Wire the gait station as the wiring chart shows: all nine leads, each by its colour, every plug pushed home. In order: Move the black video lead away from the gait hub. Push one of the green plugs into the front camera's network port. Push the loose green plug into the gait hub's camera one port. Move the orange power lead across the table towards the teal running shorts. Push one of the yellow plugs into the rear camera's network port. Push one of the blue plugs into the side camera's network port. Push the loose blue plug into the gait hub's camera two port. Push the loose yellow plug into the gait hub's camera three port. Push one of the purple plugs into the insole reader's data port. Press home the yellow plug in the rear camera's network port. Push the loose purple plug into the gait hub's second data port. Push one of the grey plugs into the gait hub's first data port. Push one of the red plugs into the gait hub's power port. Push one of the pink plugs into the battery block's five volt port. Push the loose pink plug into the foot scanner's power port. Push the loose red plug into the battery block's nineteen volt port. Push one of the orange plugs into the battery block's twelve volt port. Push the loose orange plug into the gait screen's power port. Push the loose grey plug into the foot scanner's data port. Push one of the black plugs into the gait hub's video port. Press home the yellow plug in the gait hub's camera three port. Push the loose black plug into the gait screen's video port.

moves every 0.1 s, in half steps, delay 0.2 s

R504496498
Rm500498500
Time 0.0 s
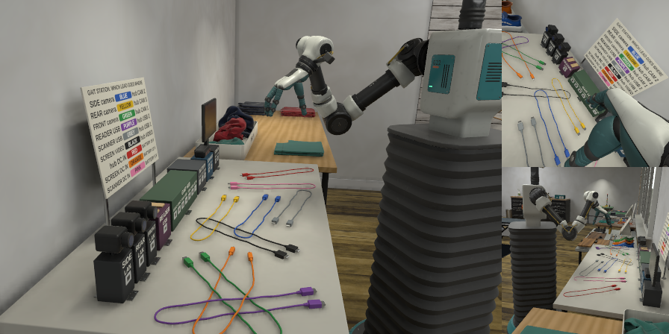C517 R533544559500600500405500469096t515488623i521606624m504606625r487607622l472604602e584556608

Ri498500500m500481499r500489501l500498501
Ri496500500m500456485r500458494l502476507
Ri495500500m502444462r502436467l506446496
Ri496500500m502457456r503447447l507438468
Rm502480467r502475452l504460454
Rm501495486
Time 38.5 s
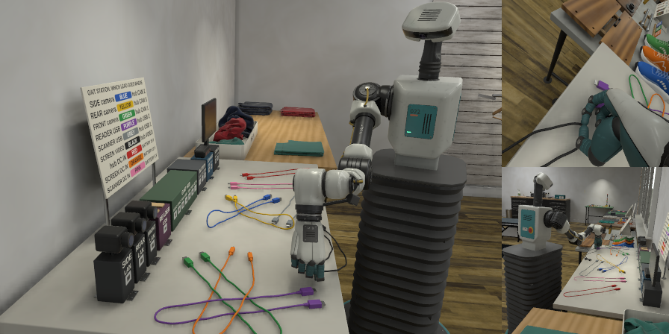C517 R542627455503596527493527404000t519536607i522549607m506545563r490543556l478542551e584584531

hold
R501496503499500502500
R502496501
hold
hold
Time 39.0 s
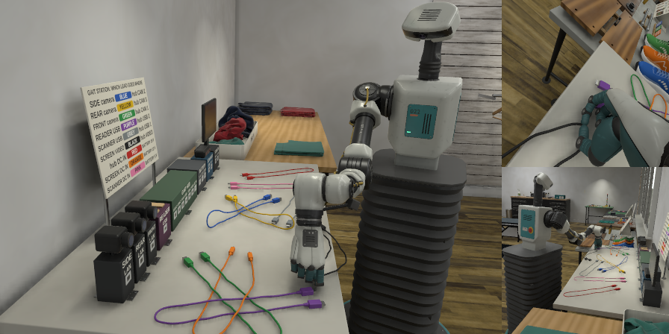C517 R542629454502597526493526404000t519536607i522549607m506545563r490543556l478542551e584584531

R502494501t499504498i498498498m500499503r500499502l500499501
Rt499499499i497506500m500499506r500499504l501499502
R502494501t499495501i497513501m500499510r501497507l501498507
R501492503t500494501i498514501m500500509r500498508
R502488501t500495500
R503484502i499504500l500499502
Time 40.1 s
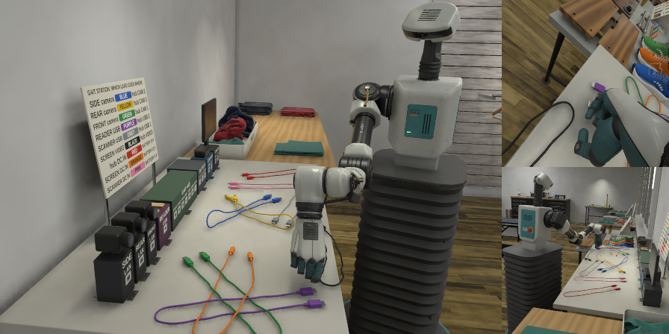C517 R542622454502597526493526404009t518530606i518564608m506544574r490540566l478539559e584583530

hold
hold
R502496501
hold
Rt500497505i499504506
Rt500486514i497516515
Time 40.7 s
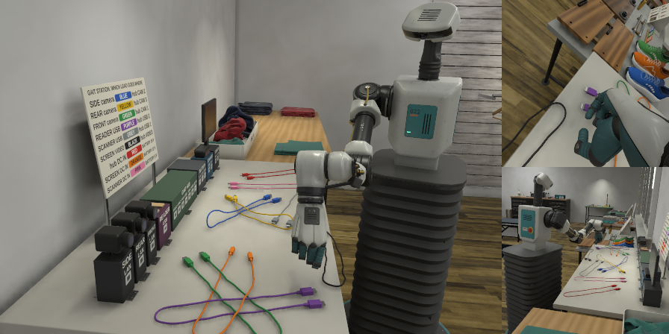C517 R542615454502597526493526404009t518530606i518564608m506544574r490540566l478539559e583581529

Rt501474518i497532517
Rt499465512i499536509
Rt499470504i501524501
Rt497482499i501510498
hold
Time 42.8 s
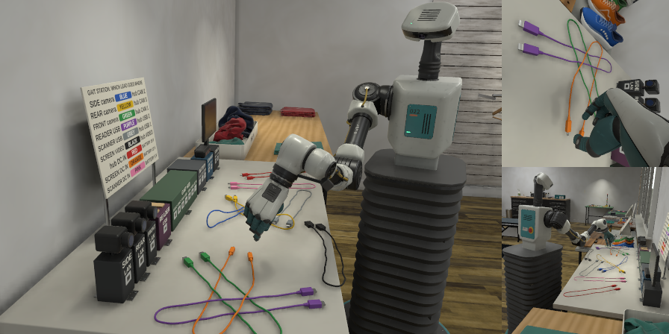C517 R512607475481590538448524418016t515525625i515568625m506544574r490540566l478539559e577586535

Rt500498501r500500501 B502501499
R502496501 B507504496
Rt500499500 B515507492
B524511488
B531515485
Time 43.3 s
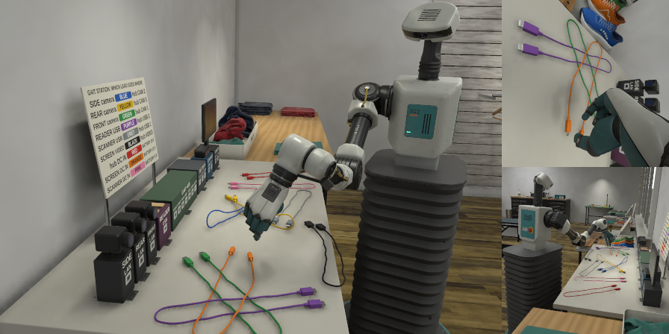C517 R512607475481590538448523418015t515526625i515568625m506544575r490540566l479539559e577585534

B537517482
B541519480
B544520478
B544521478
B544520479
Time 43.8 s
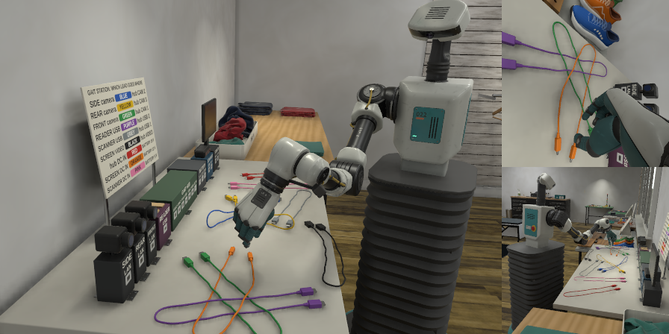C517 R505607464483590539443524421015t515526624i515568625m506544575r490540566l479539559e574585520

B542519479
B537517481
R502496504 B532516484
B526512488
B517508491
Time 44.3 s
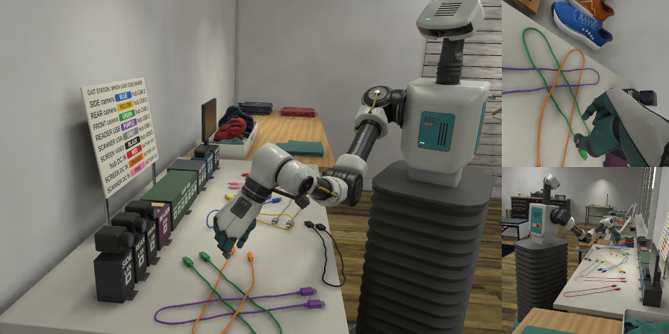C517 R494608451486590541437524426015t515526624i515568625m506544575r490540566l479539559e568586502

B509504495
hold
hold
hold
hold
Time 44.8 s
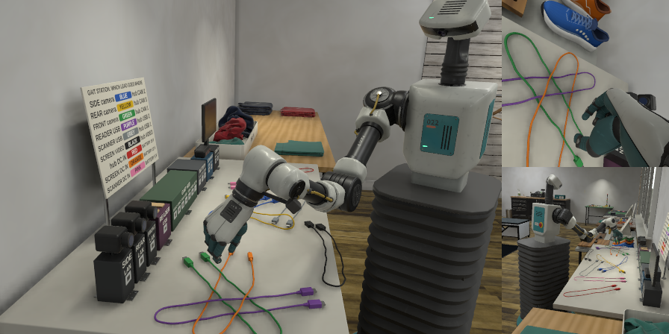C517 R491607447487590541435524428015t515526624i515568625m506544575r490540566l479539559e565586496

R497498501501500503500
R472502528503506511500
R444506558506512522500
R424510576508516534500
R420512579510518543500
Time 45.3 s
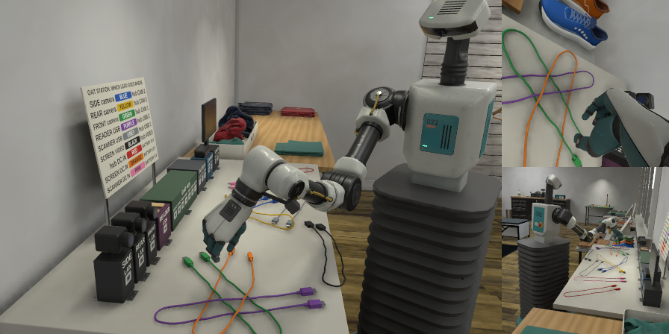C517 R486608451484589543432521430015t515526624i515568625m506544575r490540566l479539559e563588499

R426522573513516542500
R442530557510512535500
R467540534507508525500
R490540510505504512500
R503526499
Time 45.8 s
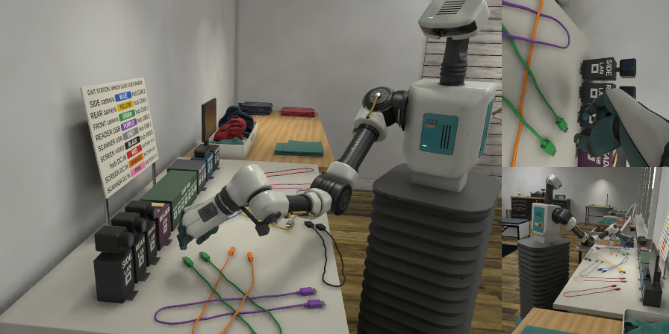C517 R468613468464577553420503441015t515526624i515568625m506544575r490540566l479539559e561594508

R504506498501500503500
hold
hold
R505504499
R508512493500502500500
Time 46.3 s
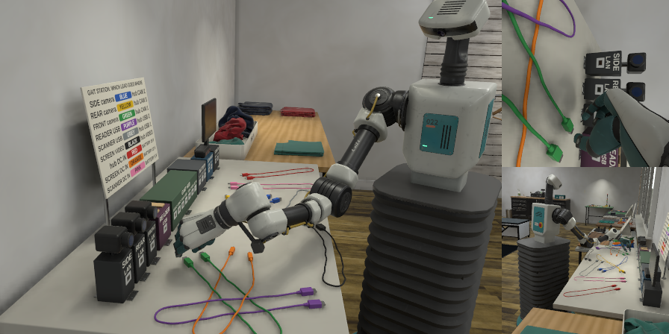C517 R466619469461574555419500442015t515526624i515568625m506544575r490540566l479539559e562595509

R509518492
R507518492500502500500
R505518496
R503514499
R502506501
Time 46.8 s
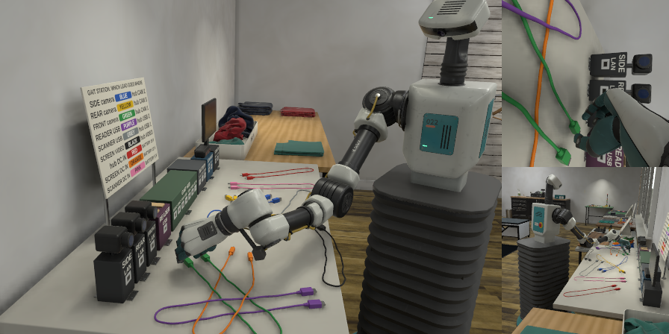C517 R467624467462574555418500443015t515526624i515568625m506544575r490540566l479539559e563595508

R502500501
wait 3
R503498499
hold
hold
R503498502
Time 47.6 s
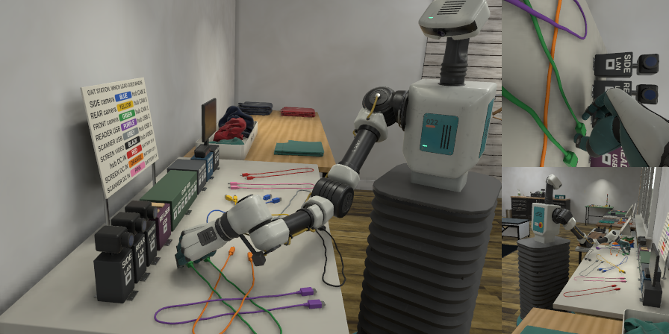C517 R467626467462574555418500443015t515526624i515568625m506544575r490540566l479539559e563596508

hold
R502496501
hold
Ri499499500
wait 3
Rt500501500i500499500
Rt500505500i501495500
hold
R504498500i500495500
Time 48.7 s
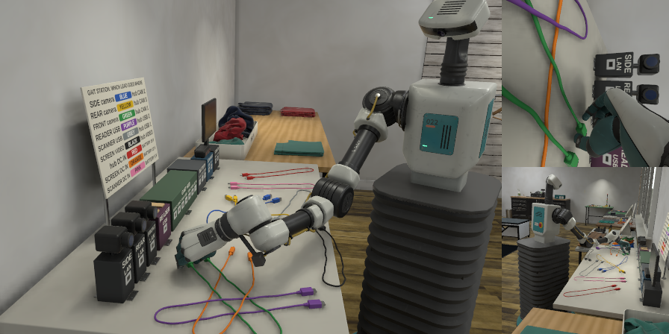C517 R467626467462574555418500443014t515526624i515567625m507544575r490540566l479539559e563596508

Rt500504500i500495500
Rt500504500i500495500
Rt500504500i501494500
R502498501t500504500i501493500
Rt500505498i501492497m500500499
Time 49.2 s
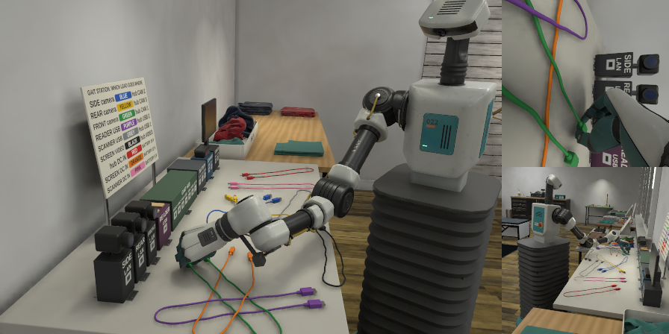C517 R467626467462574555418500443005t515533624i515562626m507544575r490540566l479539559e563596508

Rt502517494i503481493m500500497r500500497l500500498
Rt503528488i505472486
R502484504500494500500t504530486i506471485m500500497r500500497l500500497
R503462506500484500500t504530486i506470485m500500497r500500497
R501446510500466500500t503526489i504474488m500500497r500500497l501501498
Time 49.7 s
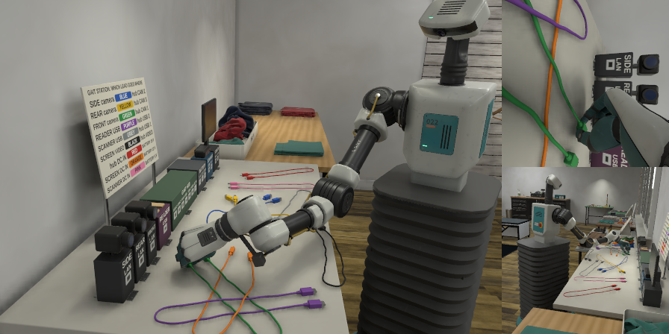C517 R467626467462574555418500443002t515535624i516558626m507544572r490540564l479540557e563596508

R500448512499448497500t502518494i503482493m500500497r500500497l501501498
R494458515499436497500t502515495i502484494m500500497r500500497l501501498
R486466517498434499500t503518494i503481493m500500497l500500498
R479482516499436502500t504522492i504478491m500500497r500501497l500500498
R473500515499438502500t504525490i505476489m500500497l500500498
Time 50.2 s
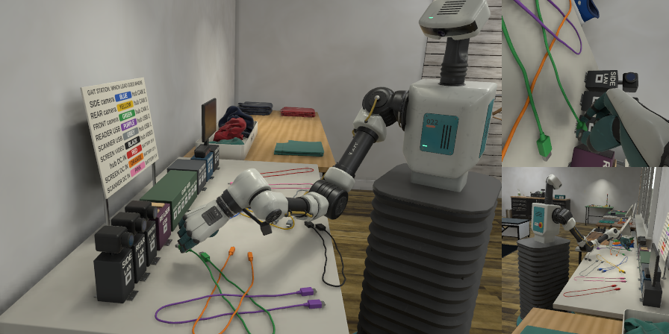C517 R465615470442575532453501412002t515534624i516559626m507544567r490540559l479541554e560602524

R469508514499450502500t504527488i505473487m500500497
R463506513497468501500t504530486i506470485r500501499l500501499
R470504508498486499500m500501498l500501499
Rt503526489i505474488r500501499
R500496500t503523491i504477490r499501499
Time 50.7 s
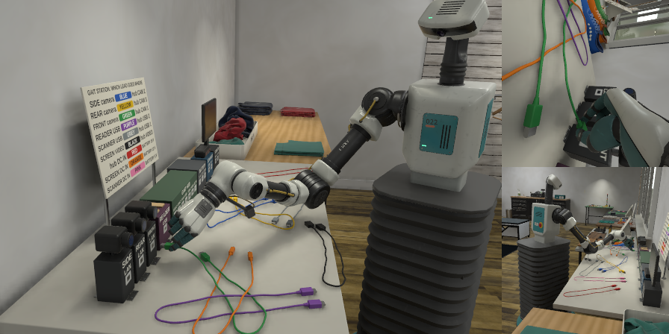C517 R456616472433574508488500401001t515535624i516558626m507544564r490541557l479541552e552600536

Rt502515495i503485494m500500499l500501499
Rt502513496i502486495r499501499
R502496501500498500500
hold
hold
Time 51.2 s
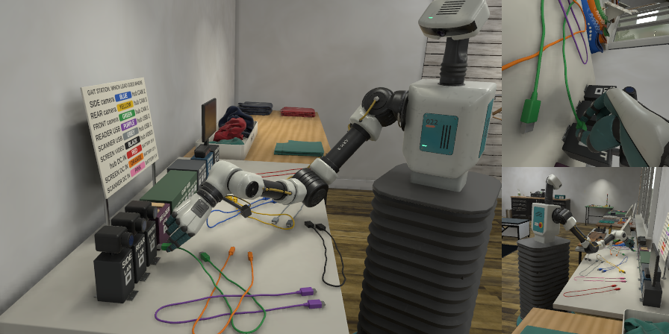C517 R455616472433574507489500401003t515534624i516559626m507545562r490543556l478542551e551599537

hold
hold
hold
R500498504497500501500
R494498506496498500500
R490498506497498501500
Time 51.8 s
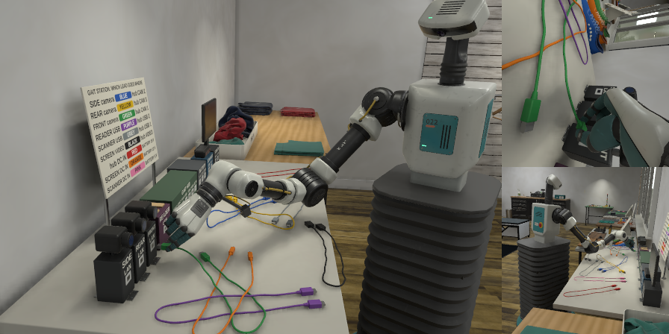C517 R455616472433574507489499401003t516534624i516559626m507545562r489543556l478543551e551599538

R488496505
R495496501
hold
R503496499
hold
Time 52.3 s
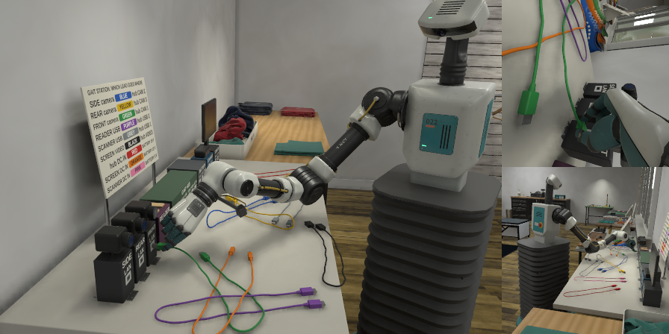C517 R453617472433574505490498401003t516534624i516559626m507545562r489543556l478543551e549597538

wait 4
R500496500
R497496498
R493494501
R492494502
R494494503
Rt501518494i502483494m500500501l500499500
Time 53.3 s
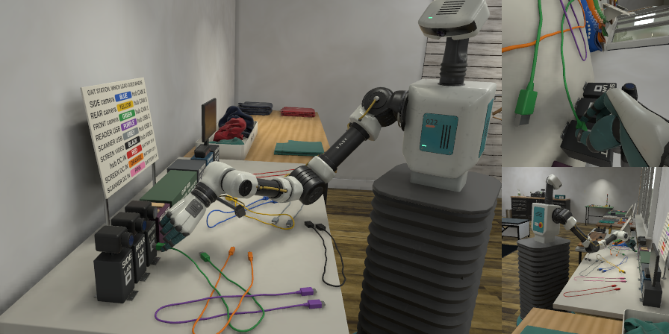C517 R452617472433574505490498401003t516534624i516559626m507545562r489543556l478543551e549597537

R496496502t501521492i503480492
Rt501523491i504477490
Rt502525489i505474488
Rt502530486i506468484
R500494509499498502500t503535482i507464479
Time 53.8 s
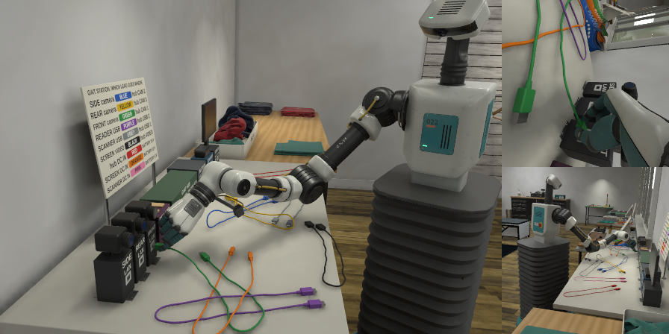C517 R451617472433574505490498401002t517535624i516559626m507545563r489543556l478542551e548596537

R500494512499496502500i508463479
hold
R498496508i508463479
R491496508502498501500
R485496510502496501500
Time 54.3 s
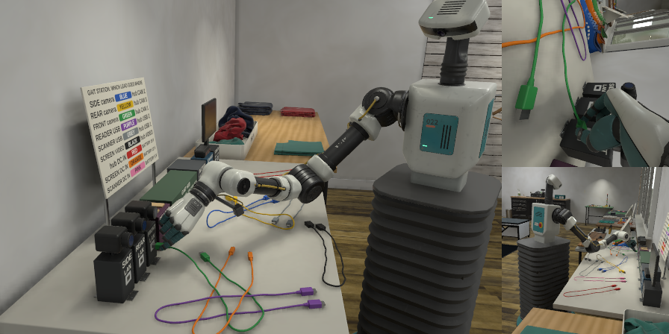C517 R451616473433574503492497400001t517536624i516559626m507545563r489543556l477542551e548596539

R481496510500496500500
R481496510500496500500
R478496510
R477498512502498504500
R480498511501494503500
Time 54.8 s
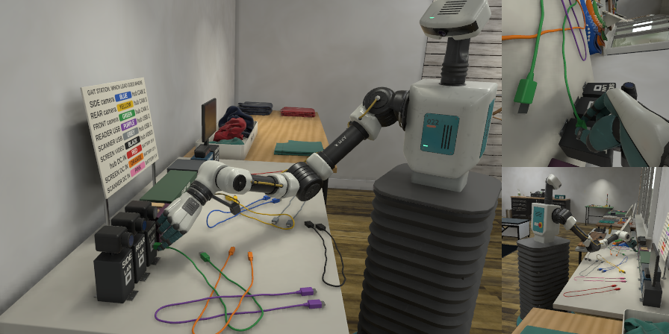C517 R450616473434575500496497400001t518537624i516559626m507545563r489543556l477542551e546594539

R480498514501492503500
R480498514501494503500
hold
R482498511
hold
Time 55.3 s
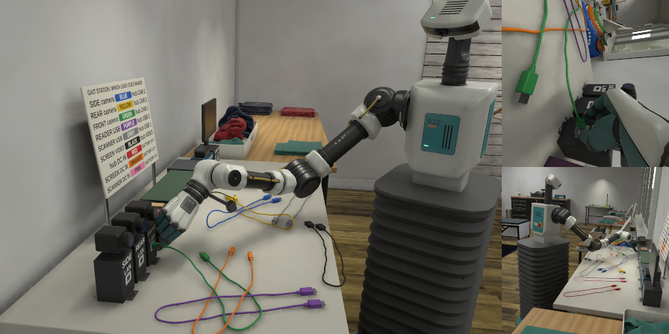C517 R448616474434575496502497400000t519537623i516560626m507545563r489543556l477542551e544593540

R485498510
R499498506
R511496504
R511496504502502501500
hold
R507494504
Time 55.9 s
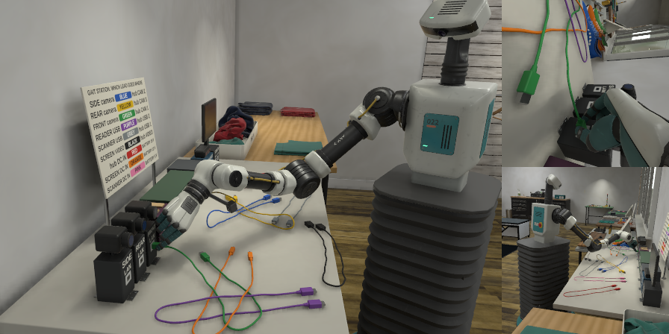C517 R449616474433574496502497400000t518538623i515560626m507545563r489543556l477542551e545594541

hold
Rt503526488i506470486
Rt501509497i502489497
R504494500t500499500i500501500
Rt500497500i499503500
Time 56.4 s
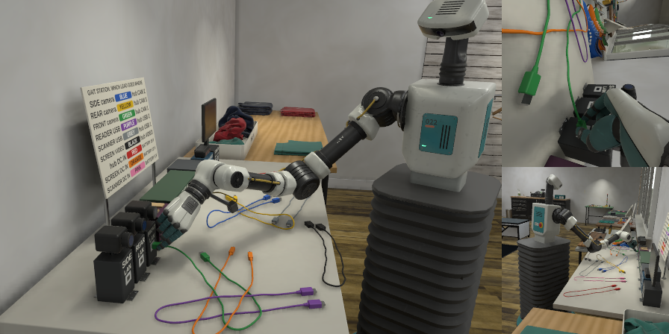C517 R449616474433574497501497400001t517537623i515561626m507545563r489543556l477542551e545594542

Rt500495500i499505500
R504490500t499492500i499505499m500498503r500499504l501499504
R507486499500502500500t499494501i500503499m500499503r500499503l501499503
R517476498500508500500i500501499m500499507r501498507l501498506
R529466498502518501500t499499501i500499500m500500504r500499504l500499502
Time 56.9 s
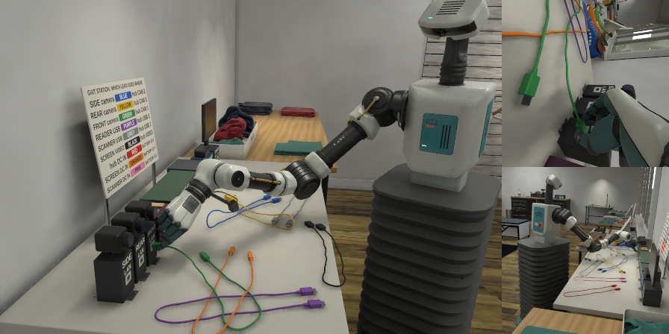C517 R450616474433574497501498400010t516530624i515566626m507544564r490542557l478541552e545594541

R538460494503532499500l501498503
R543460493503546499500t499500500m499500502r500500502l501499503
R550470494503554499500r500500502
R556486499503558499500r500500502
R559502506502562501500m500500502r500500502
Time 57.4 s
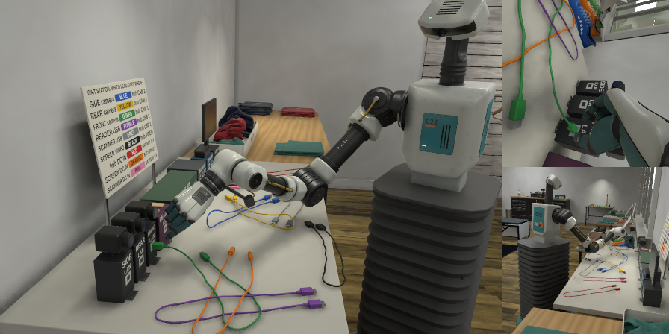C517 R458608474435575516475499403012t515528625i515566626m506543570r490541563l479538558e550598536

R560514509502566501500m500500502l500501501
R554530506503568499500m500500502
R547540502502566501500m500500502
R532544497502546501500m500500502
R517542494502524501500
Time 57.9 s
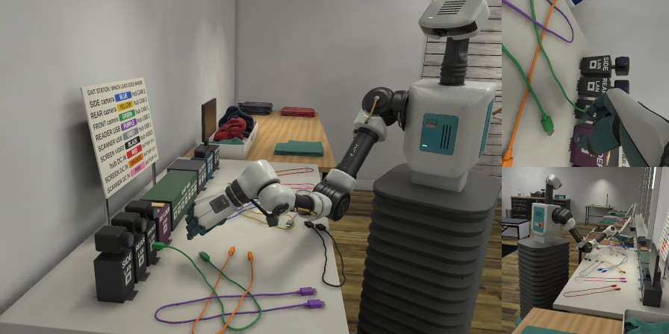C517 R472612476455575549426500433012t515528625i515566626m506543572r490541565l479539559e564603520

R509526496m500501501
hold
hold
hold
R504504498
R506514494
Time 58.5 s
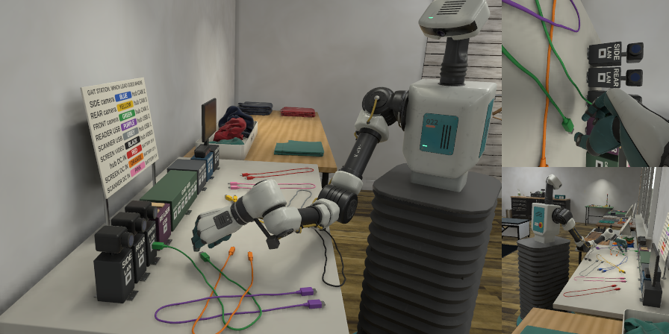C517 R476619476463574556416500446012t515528625i515566626m506544574r490541566l479539560e569603515

R506520494500502500500
R506522497
R505520499
R503516499
hold
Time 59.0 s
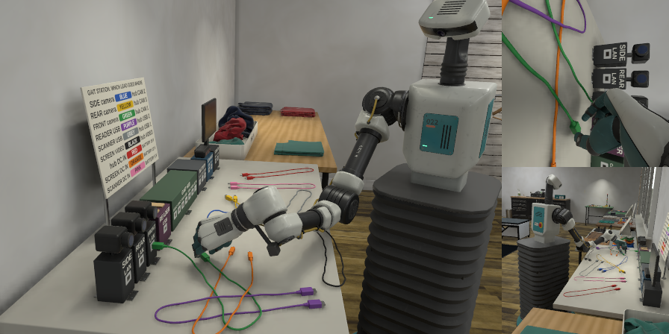C517 R477624475464575556416500446012t515528625i515566626m506544574r490541566l479539560e570603514

R502500501
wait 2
Rt501505500i501494500
hold
Rt501505500i501493500
Rt500505500i501493500
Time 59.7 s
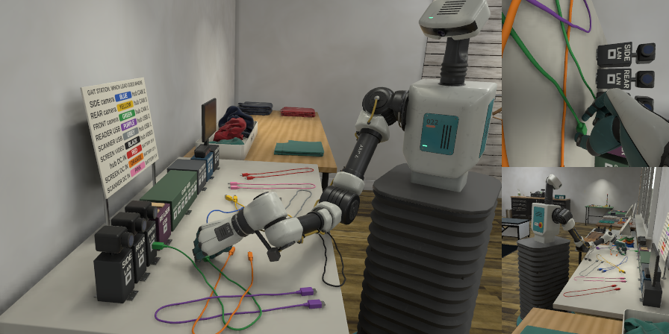C517 R477626474464574556416500446010t515530625i515565626m506544574r490541566l479539560e570604515

Rt500505500i501493500
Rt500501500i501496499
Rt501512496i502486495m500500499r500500499l500500499
Rt503523490i505475488m500500497r500500497l500500497
Rt504532485i506469484l501500497
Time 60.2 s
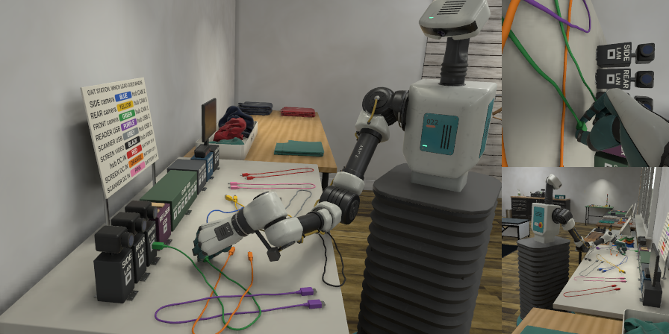C517 R477626474464574556416499446004t515533625i515560627m506544574r490541566l479539560e570604515

Rt504530486m500500497r500500497
R504484500501496498500t504531486i506469485m500500497r500500497l501501498
R504464500499488493500m500500497l501501498
R501446503498472487500t503527489i505472487m500500497r500500497l500500498
R501444503497452482500t502519493i503479492m500500497l500500498
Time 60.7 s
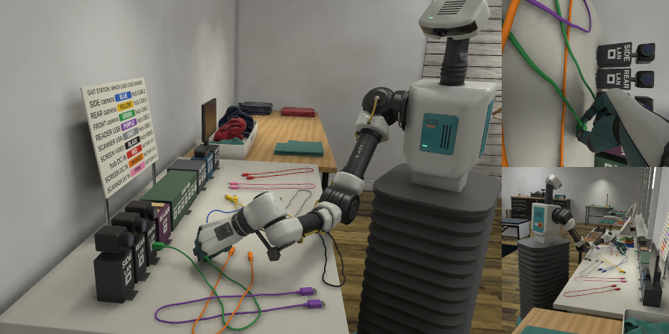C517 R477625474464575556416500445001t515535624i516558626m506544570r490541562l479540556e570604515

R502450501499438481500t502516495i503483494m500500497r500501497l500500498
R502454497502432485500t502519493i504480492m500500497l500501498
R500456488499436493500t503522492i505477490m500500497r500501498l500501498
R494458478497448498500t503525490i504474488m500500497r500501498
R492468477496466500500t504528488i505471486m500501498l500501499
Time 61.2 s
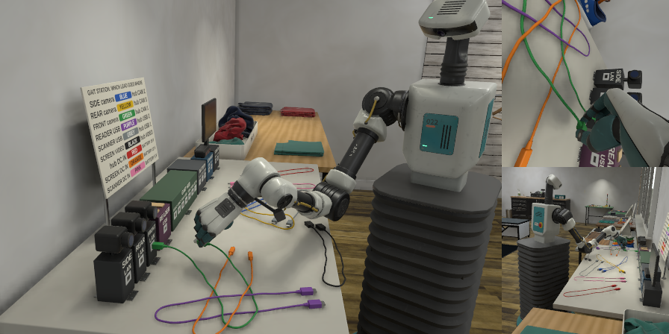C517 R476612473452580535453510412002t515534624i518558626m506544565r490541558l479541553e562604525

R496482486t504531486i506469484r499501499l500501499
Rt504528488i506472486r499501499
R502496501t503520493i504480492m500500499
Rt502515495i502485494r500501499
hold
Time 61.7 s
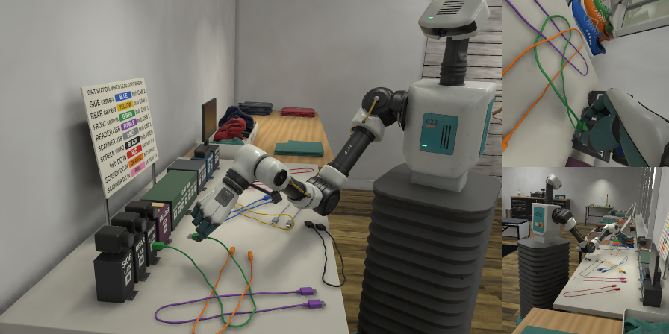C517 R475608469446581523472509404002t515534624i516558626m507545563r490543556l478542551e558602527

hold
R502498501t503515495
hold
hold
hold
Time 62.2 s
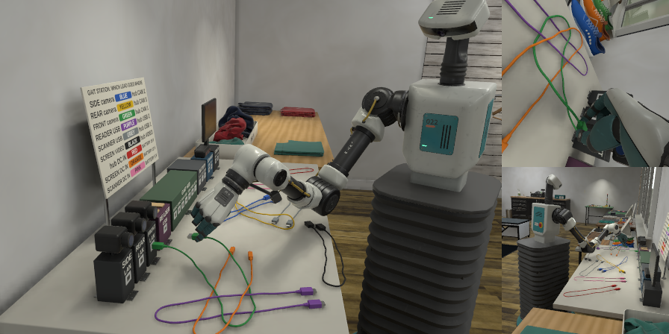C517 R474608469446581523472508404003t515534624i516559626m507545562r490543555l478542551e558602527

B501502497
B503507486
B507513472
B512520457
B515526446
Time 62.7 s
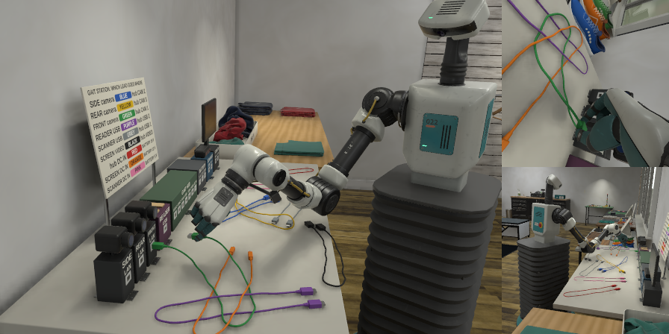C517 R474608472447581524470508405003t516534624i516559626m507545562r490543555l478542551e559602527

B518531435
B520533429
Rt501514495m500500501 B521535425
B520534427
B519532430
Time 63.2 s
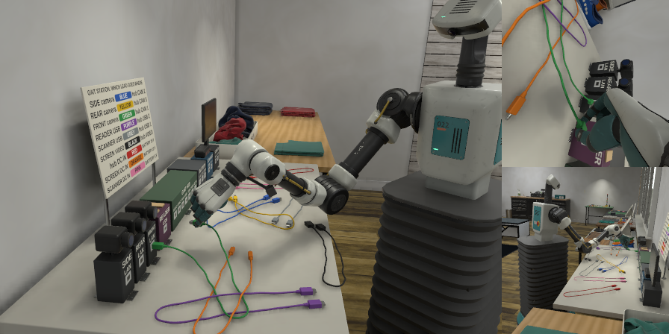C517 R471608492453581534451508413002t516534624i516559626m507545562r490543555l478542551e566602530

B518529436
R502496501 B515525448
B511520459
B507512474
B503505488
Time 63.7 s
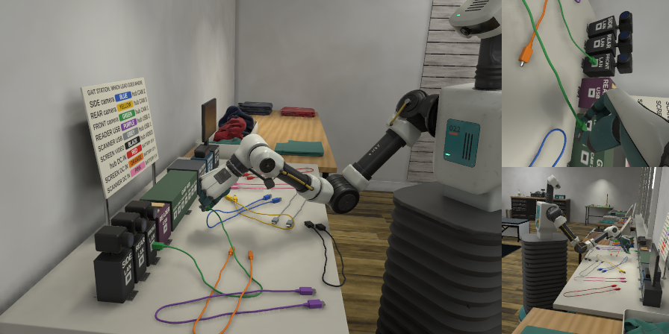C517 R474608519463581545431508428003t516534624i516558626m507545563r490543555l478542551e575602532

hold
hold
hold
Rt500515495
hold
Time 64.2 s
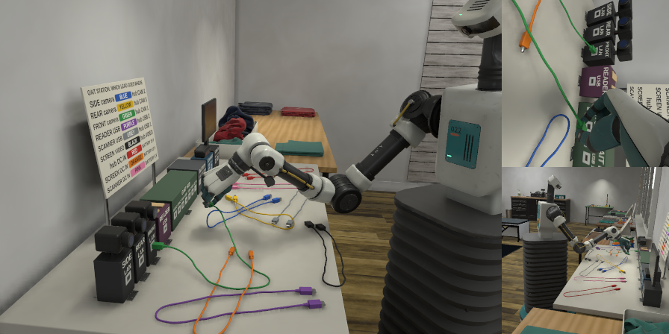C517 R475608523465581546428508431003t516534624i516558626m507545563r490543555l478542551e576602532

hold
hold
hold
R487508490501482503500
R470522483499462506500
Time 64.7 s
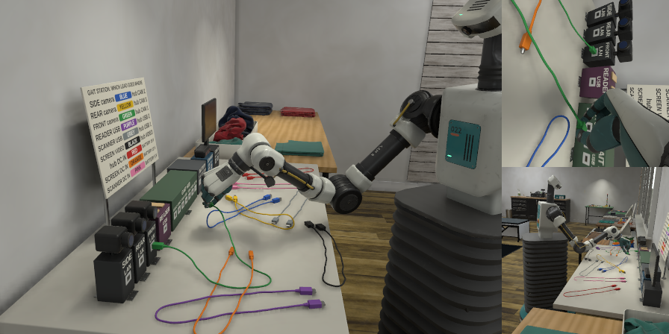C517 R475608523465581546428509431003t515534624i516558626m507545563r490543555l478542551e576602532

R468526487500446509500t501516495i503483494
R474522497499436511500t502519493i504480492
R477518503497434514500t502522492i505477490
R477516508494438515500t502525490i504474488
R470510508493456512500t503528488i505471486
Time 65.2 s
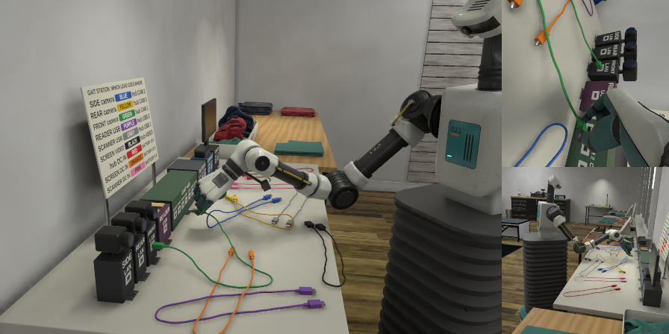C517 R468613520447579531456506410003t515534624i516558626m507545563r490543555l478542551e575600540

R465504505495474509500t503531486i506469484
R477500501498488503500t503527489i505472487
Rt503524490i505474488
Rt502516495i503482493m500500499
Rt502514495i502484494
